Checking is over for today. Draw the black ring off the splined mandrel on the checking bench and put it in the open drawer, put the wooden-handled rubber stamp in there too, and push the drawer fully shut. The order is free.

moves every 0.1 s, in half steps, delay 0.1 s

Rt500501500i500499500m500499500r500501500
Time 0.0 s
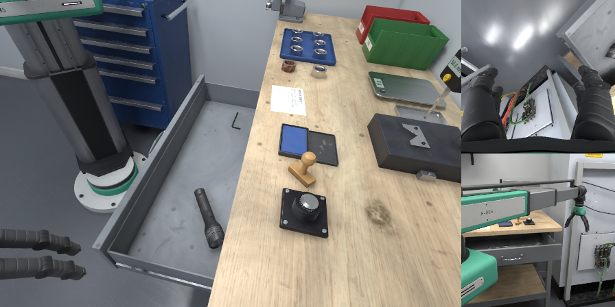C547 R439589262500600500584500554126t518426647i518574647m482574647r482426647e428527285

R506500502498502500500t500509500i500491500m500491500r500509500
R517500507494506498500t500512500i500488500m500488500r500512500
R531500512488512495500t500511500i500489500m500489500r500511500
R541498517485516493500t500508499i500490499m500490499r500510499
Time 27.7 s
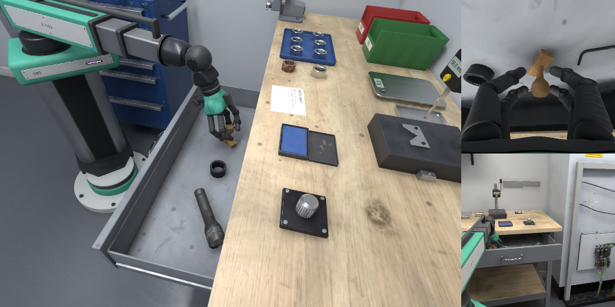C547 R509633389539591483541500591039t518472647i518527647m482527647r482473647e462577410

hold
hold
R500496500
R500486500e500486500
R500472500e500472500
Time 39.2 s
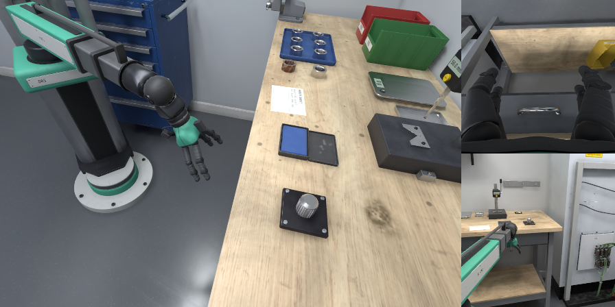C547 R493638365549586489521500598126t518426647i518574646m482575646r482426647e442585386

hold
R500500500
hold
hold
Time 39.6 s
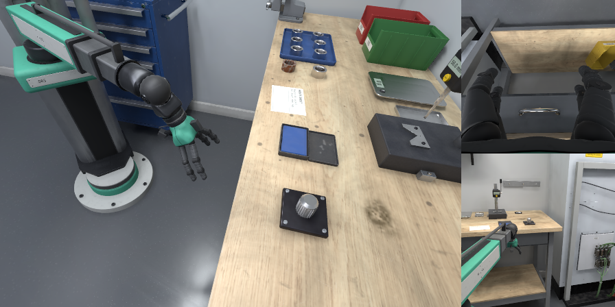C547 R491638365549587489521500598126t518426646i518574646m482575646r482426647e441585387

hold
hold
hold
hold
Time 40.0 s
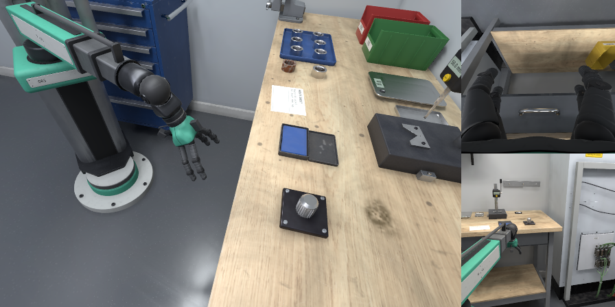C547 R491638365549587489521500598126t518426646i518574646m482575646r482426647e441585387

hold
hold
hold
hold
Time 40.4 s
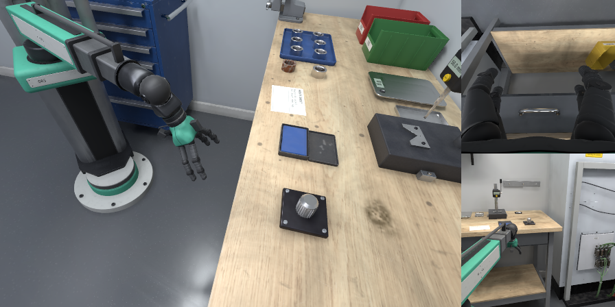C547 R491638365549587489521500598126t518426646i518574646m482575646r482426647e441585387

done
